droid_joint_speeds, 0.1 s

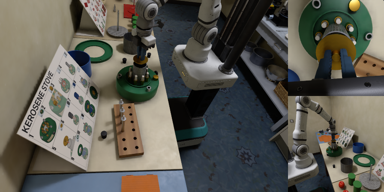R joints -21 12 117 1 52 -6, 462 153 205, -2 1 -100, -45 90 1, 15. Torso joints 474. Base. Camera 683 846 722, -25 -63 -73, -96 23 13

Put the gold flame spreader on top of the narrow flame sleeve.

[-0.01, 0.07, 0.08, 0.00, -0.14, 0.01, 1.00, 0.000, 0.000, 0.000, 0.00]
